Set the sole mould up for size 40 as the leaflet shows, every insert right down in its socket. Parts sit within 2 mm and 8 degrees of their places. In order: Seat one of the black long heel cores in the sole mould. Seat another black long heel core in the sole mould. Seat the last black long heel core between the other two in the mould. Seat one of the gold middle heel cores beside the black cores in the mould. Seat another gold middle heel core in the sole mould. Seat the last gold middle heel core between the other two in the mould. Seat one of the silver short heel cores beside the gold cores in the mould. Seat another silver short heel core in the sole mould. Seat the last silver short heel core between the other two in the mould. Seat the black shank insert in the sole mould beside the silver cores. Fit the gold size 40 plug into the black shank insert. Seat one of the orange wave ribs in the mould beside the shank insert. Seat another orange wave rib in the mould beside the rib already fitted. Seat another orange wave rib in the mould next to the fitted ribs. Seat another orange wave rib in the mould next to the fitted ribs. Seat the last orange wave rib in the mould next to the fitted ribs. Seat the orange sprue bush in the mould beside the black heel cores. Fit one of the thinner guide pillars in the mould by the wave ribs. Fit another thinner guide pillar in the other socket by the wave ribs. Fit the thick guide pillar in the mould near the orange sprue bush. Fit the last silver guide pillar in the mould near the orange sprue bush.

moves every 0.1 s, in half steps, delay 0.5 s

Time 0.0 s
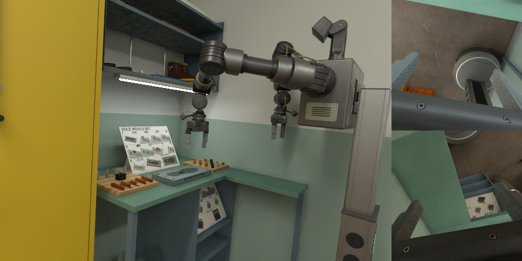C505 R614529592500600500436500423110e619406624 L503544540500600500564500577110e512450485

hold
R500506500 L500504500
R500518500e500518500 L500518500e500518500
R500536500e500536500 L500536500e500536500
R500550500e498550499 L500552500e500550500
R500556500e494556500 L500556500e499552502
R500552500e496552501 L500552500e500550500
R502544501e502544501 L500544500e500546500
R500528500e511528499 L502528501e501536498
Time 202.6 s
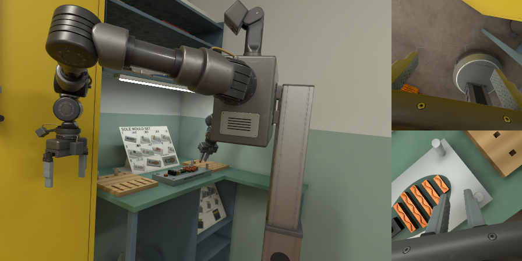C505 R513577631476587543587500549026e568483640 L406560436500600500533500594110e433465387

R402500451500476500500
R401498453499476502504
R401498453499476502500
R403498454500476500500
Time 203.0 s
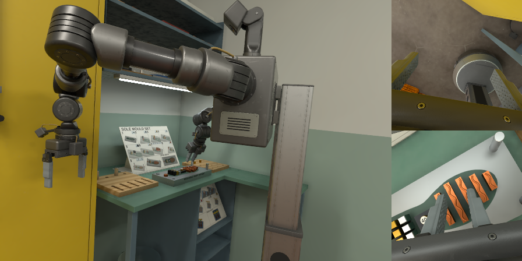C505 R491577621468587538577500564031e542483638 L406560436500600500533500594110e433465387

R402500451500476500500
R402500451500476500500e434502469
R403500454499476502500e438500462
R403500454499476502500e440498462
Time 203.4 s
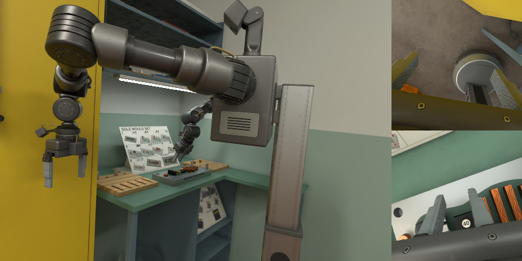C505 R474577613463587533567500574035e530484634 L406560436500600500533500594110e433465387

R401500453499476502500
R403502454500476500500
R403504454500476500500
R401504453499476502500
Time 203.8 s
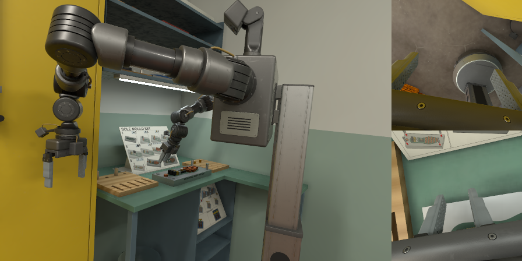C505 R454577603458587527554500584035e516485628 L406560436500600500533500594110e433465387

R403506454499476502500
R403504454500476500500
R403504454500476500500
R407504455499476502500
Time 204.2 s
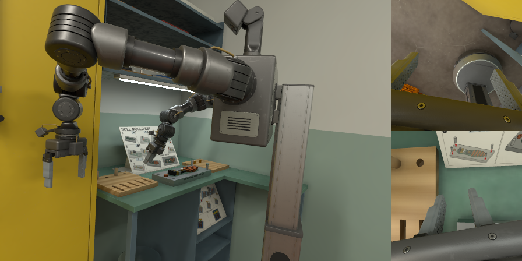C505 R434577594454587520539500592035e504486619 L406560436500600500533500594110e433465387

R427504465499482502500
R454502479500488500500
R480500490
hold
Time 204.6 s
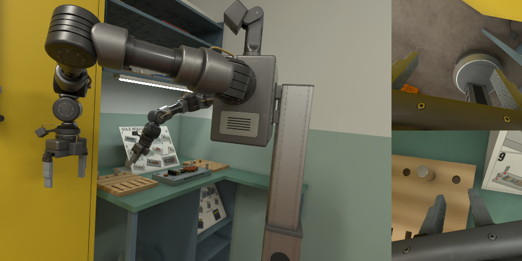C505 R415578585452587512523500597035e493488608 L406560436500600500533500594110e433465387

hold
R501500502
hold
R500506500
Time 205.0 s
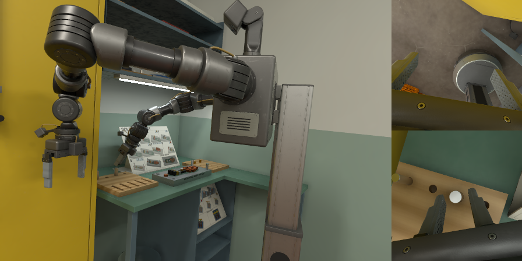C505 R399579577451587505511500599035e484490597 L405560436500600500533500594110e433465387

R500514500
R502524501
R501530502
R501532502499500502500
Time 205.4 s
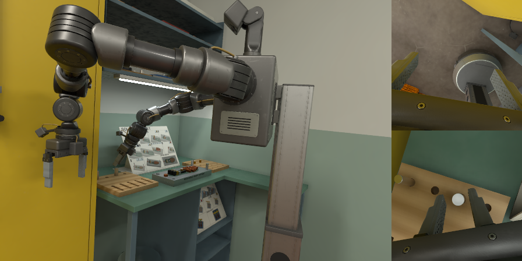C505 R399579577451587505510500600035e484490596 L406560436500600500533500594110e433465387

R500528500
R500518500
hold
hold
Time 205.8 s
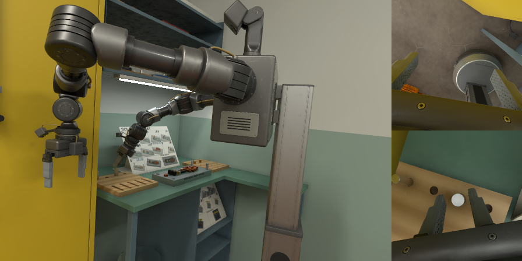C505 R399582577451587505510500600035e484492595 L406560436500600500533500594110e433465387

hold
R500500500500500500465
hold
hold
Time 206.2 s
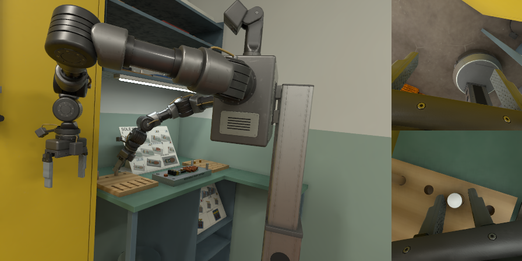C505 R399587577450587505510500600035e484496594 L406560436500600500533500594110e433465387

hold
R502500501
hold
R502494501
R502484501
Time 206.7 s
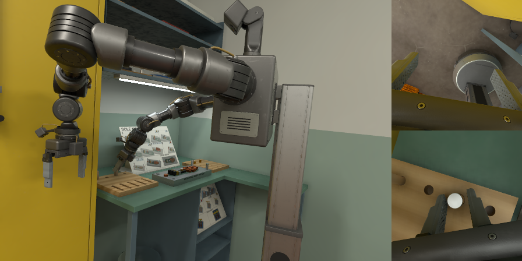C505 R399587577450587505510500600024e484496594 L406560436500600500533500594110e433465387

R500468500
R500454500
R508450502e501460517
R520458504
R541474508
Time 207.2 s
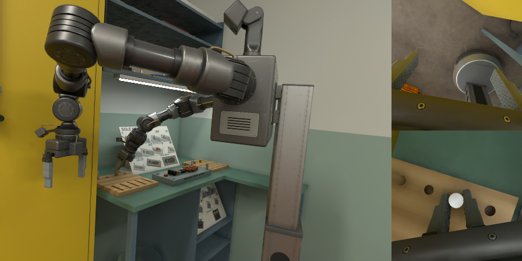C505 R399587577450586505510500600020e484496594 L406560436500600500533500594110e433465387

R568488515
R590498519
R596498521500500500500
R596498519
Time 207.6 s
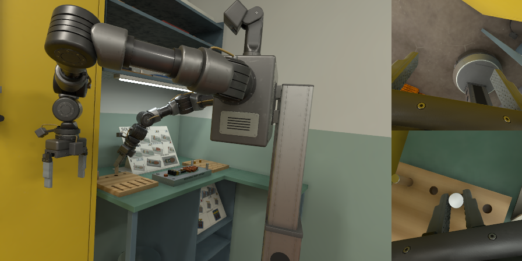C505 R399580577450586505510500600020e484490597 L406560436500600500533500594110e433465387

R595500517
R597500517
R596500519e564492552
R596502521e564494545
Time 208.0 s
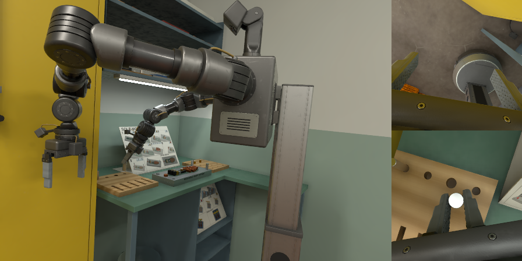C505 R411577580450586505510500600020e491486607 L405560436500600500533500594110e433465387

R595508519e567502544
R583512515e559506535
R559512511
R531508507
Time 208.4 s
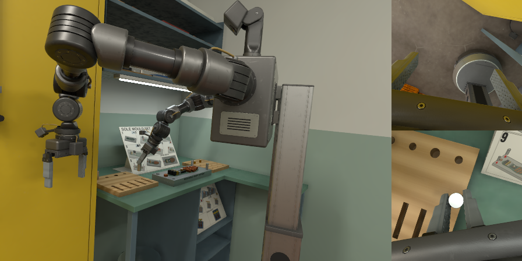C505 R430576583450586505510500600020e504485619 L406560436500600500533500594110e433465387

R513506504
hold
hold
hold
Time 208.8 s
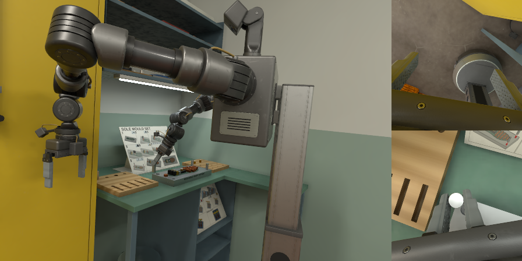C505 R450578587450586505510500600020e518485629 L406560436500600500533500594110e433465387

hold
R500500500
R498504499
R499508498
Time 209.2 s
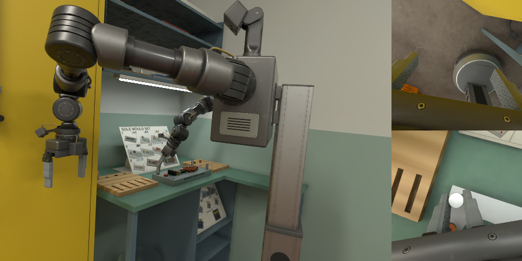C505 R453579588450587505510500600020e520486630 L406560436500600500533500594110e433465387

R501510498
R500510500
R500510500
R500510500
R500510500
R500512500
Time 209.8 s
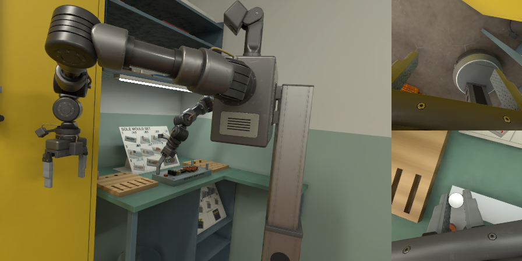C505 R453580588450587505510500600020e519487629 L406560436500600500533500594110e433465387

R502510499
R502508501
R500504500500500500510
R500502500500500500508
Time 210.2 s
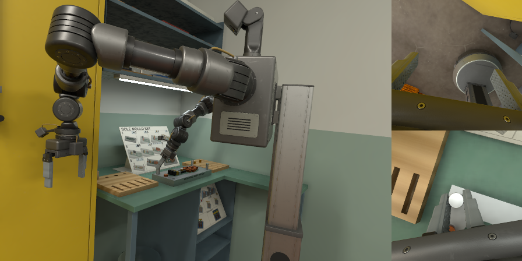C505 R452582588450587505510500600020e519489629 L406560436500600500533500594110e433465387

hold
hold
hold
hold
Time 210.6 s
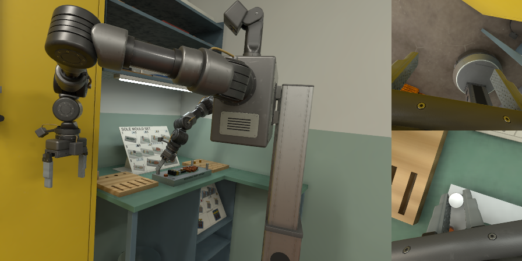C505 R453584588450586505510500600020e519490629 L406560436500600500533500594110e433465387

R500484500
R500468500
R500458500
R501462498
R489474495
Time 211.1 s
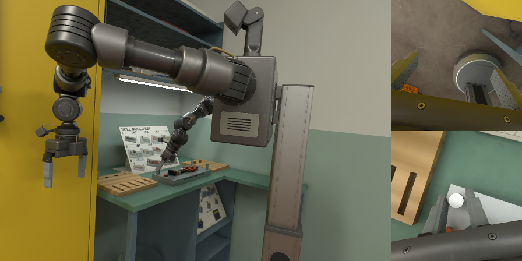C505 R453585588450586505510500600028e519490629 L406560436500600500533500594110e433465387

R473490486
R445498474
R424500462e424496452
R409500455
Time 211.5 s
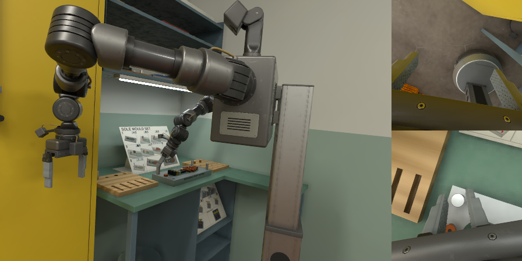C505 R453579588450586505510500600028e520487629 L406560436500600500533500594110e433465387

R407500455
R409500455
R411500456500500500503
R411502456
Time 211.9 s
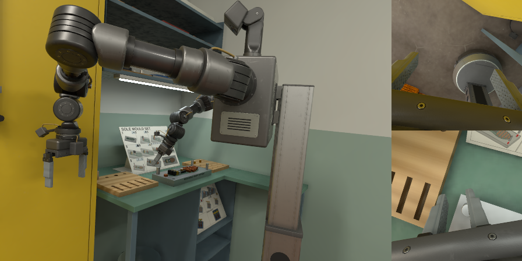C505 R445577585450586505510500600028e515485627 L406560436500600500533500594110e433465387

R409504455
R409504455
R409504455
R409504455
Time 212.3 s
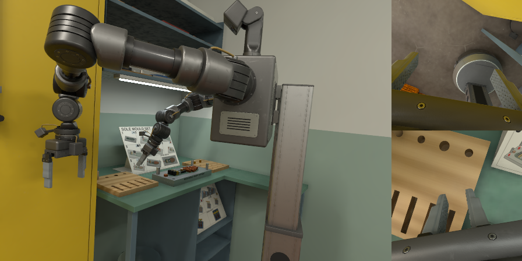C505 R427577576450587505510500600028e499485615 L406560436500600500533500594110e433465387

R409502455
R409504455
R414504459
R433504466
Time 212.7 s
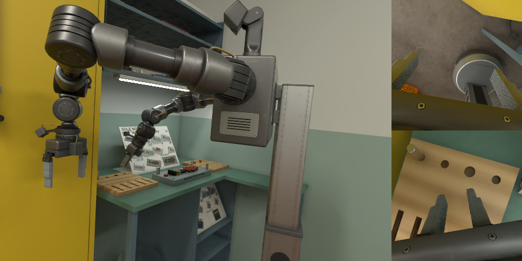C505 R409578567451587505510500600031e487488601 L406560436500600500533500594110e433465387

R456500479
R479500492
hold
hold
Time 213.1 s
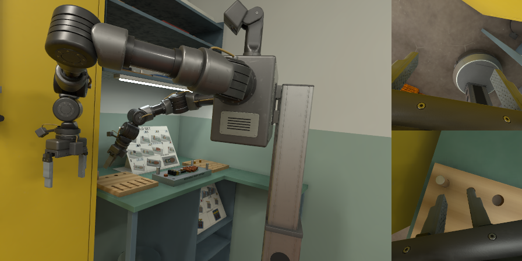C505 R391579558451587505510500600031e477491582 L406560436500600500533500594110e433465387

hold
hold
R501510498
R500520500
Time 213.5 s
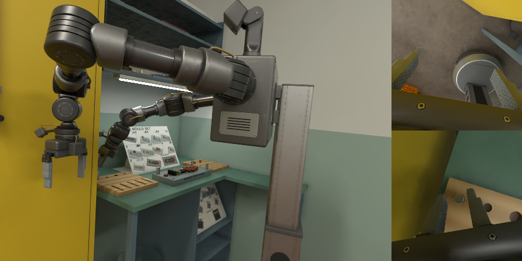C505 R383579554451587505510500600031e472494566 L406560435500600500533500594110e433465387

R500530500
R499532502
R500530500
R498522499
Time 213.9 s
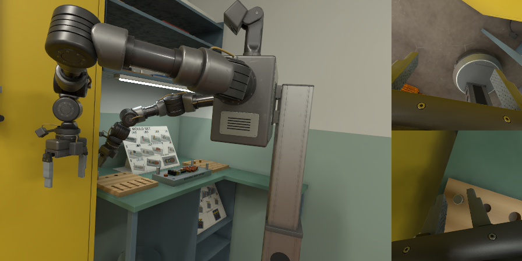C505 R383579554450587505510500600031e472495566 L406560436500600500533500594110e433465387

R501514498
hold
hold
R501498502499500502469
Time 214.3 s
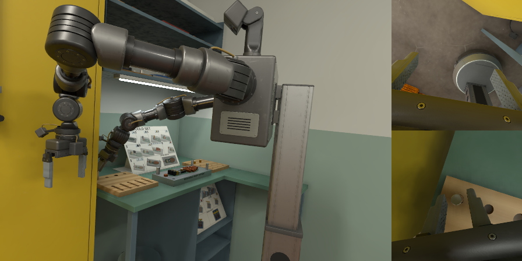C505 R383585554450587505510500600031e472499563 L406560436500600500533500594110e433465387

hold
hold
hold
hold
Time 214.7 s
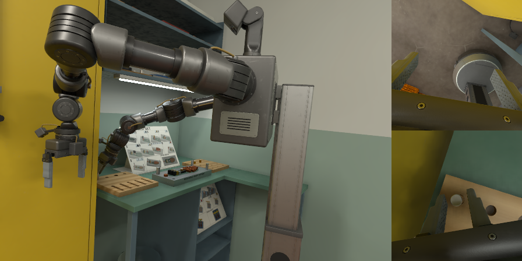C505 R382587554450587505510500600031e473501561 L406560436500600500533500594110e433465387

hold
R500496500
R500478500
R500458500
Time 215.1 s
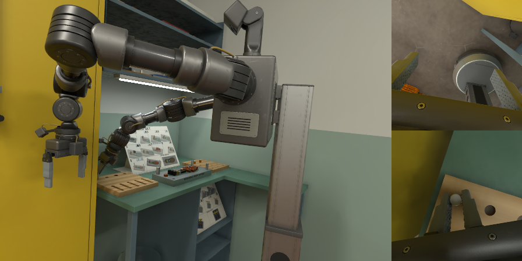C505 R383587554450586505510500600015e473501562 L406560436500600500533500594110e433465387

R500446500
R504448501
R514464502501494498500
R532484505501486498500
R563500512500478500500e527474595
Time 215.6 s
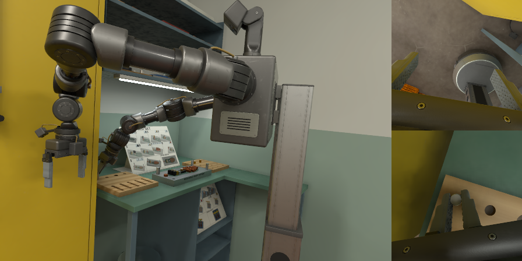C505 R382586554450586505510500600015e473500563 L406560436500600500533500594110e433465387

R591500517500472500500
R610500521498468499500
R613498520498466499500
R613500520498464499500
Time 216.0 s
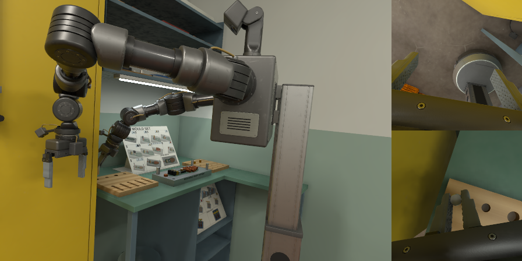C505 R383576554450586504509500600015e473493570 L406560436500600500533500594110e433465387

R610500517498464499500
R610500517499466498500
R612502517501466498500
R611502519500466500500e570488568
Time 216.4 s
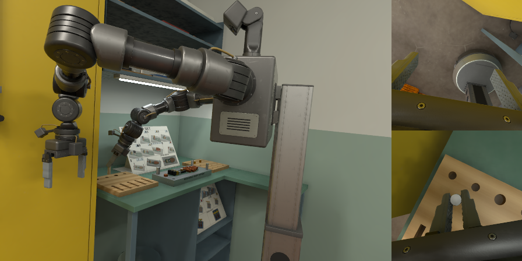C505 R399576557450586496491499600015e480487590 L405560436500600500533500594110e433465387

R611500519498466499500e575490565
R611500519498466499500e577492559
R612502517500464500500e578492555
R612502517500464500500
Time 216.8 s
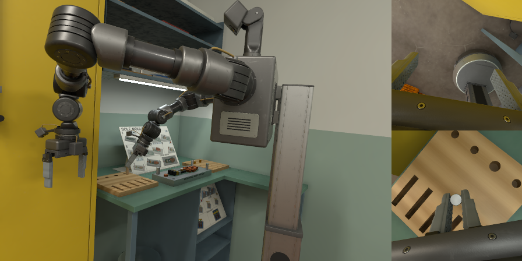C505 R423576561453586483465500594015e496484613 L406560436500600500533500594110e433465387

R609500518500466500500
R609504518499466498500
R605510517499468498500e589516538
R584514513500472500500
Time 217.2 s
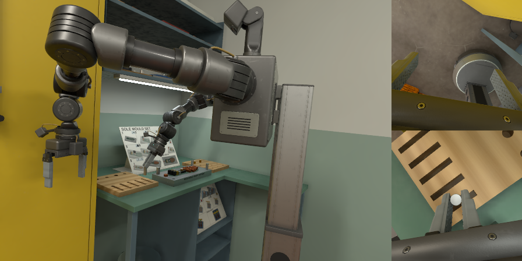C505 R443576564457586474447500585015e508482622 L406560436500600500533500594110e433465387

R554512509500480500500
R524508503500488500500
hold
hold
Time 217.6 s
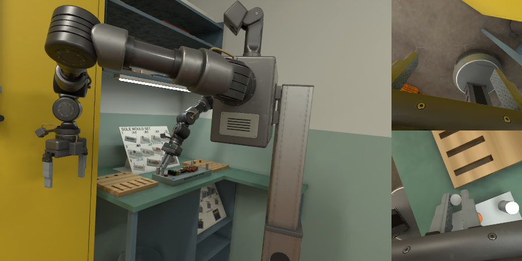C505 R464576568464586464429499570015e524481632 L406560436500600500533500594110e433465387

hold
hold
hold
R499500502
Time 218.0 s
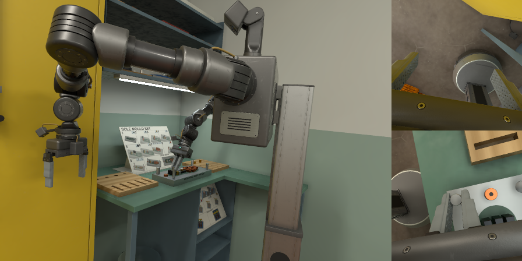C505 R477579570470586459419500559015e534484636 L406560436500600500533500594110e433465387

R499504502
R500508500
R500512500
R500512500
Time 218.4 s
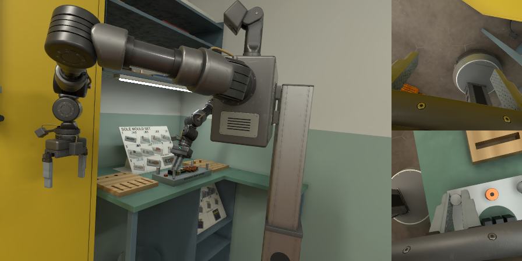C505 R477579570470586459419500559015e534484636 L406560436500600500533500594110e433465387

R502512501
R502512501
R500512500
R500510500
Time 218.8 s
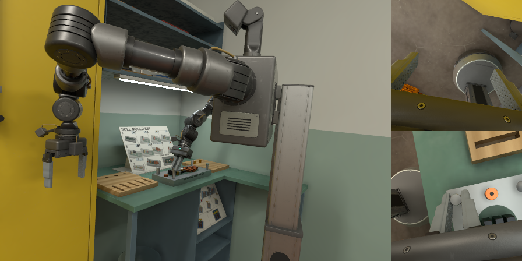C505 R477580570470586459419500559015e534485636 L406560436500600500533500594110e433465387

R500508500
R500506500
R500504500500500500510
R500502500500500500508
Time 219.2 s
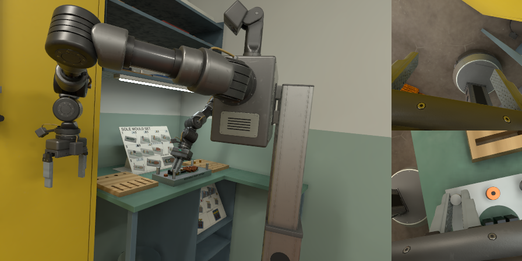C505 R477582570470586459419500559015e534486635 L406560436500600500533500594110e433465387

hold
hold
hold
hold
